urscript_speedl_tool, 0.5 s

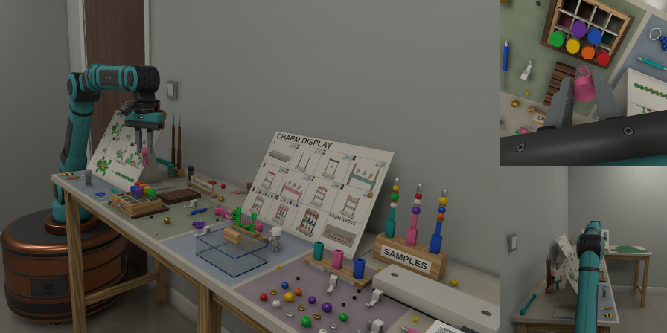R -332 242 1182, 0 100 0, -98 0 19, 24. Base. Camera 1233, 1 23 97, 100 -5 0

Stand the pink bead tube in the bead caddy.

speedl(in_tool([0.089, -0.029, 0.073, 0.00, -0.01, -0.23]), a=5)
rq_move(255)
set_base([0.000, 0.000, 0.000])
